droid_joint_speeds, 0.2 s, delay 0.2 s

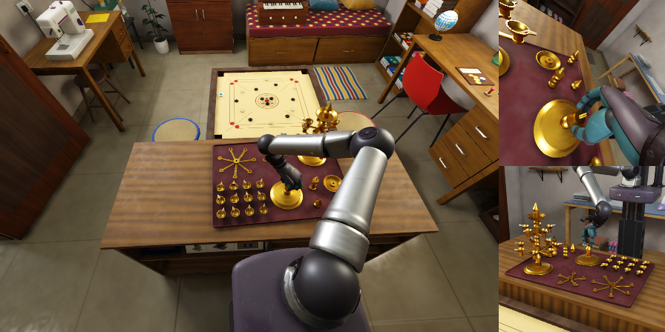R joints 35 85 57 88 94 -94 -5, 488 -75 893, 0 0 -100, -57 -82 0, 34, tips 15 22 124, 24 71 125, 6 71 125, -10 40 66, -21 39 59. Torso joints 840. Base. Head -6 54. Camera 16 146 1716, 58 -6 -81, -10 -100 0

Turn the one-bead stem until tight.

[0.23, -0.31, -0.30, 0.73, -1.15, 0.79, -0.96, 0.65, 0.000, 0.000, 0.000, 0.000, 0.000, 0.000, 0.000, 0.000, 0.000, 0.000, 0.000, 0.000, 0.000, 0.000, 0.000, -0.005, 0.000, 0.000, 0.00, 0.00, 0.00]
